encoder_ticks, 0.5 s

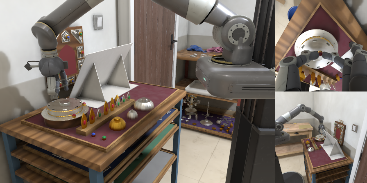R joints 3 56 -6 67 -17 66 56, 749 -93 122, 0 -7 -100, 17 -98 7, 8, tips 0 -19 158, 30 95 176, 0 13 160, -30 95 176. Torso joints 863. Base. Camera 380 871 486, 2 -94 -34, -100 -2 0
2079,2690,1979,2812,1856,2800,2681,8,0,-19,158,30,95,176,0,13,160,-30,95,176,863,0,0,2048

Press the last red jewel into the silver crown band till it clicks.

2076,2832,1941,2586,1875,2905,2799,0,0,-13,156,30,95,177,0,3,155,-30,95,177,863,0,0,2048
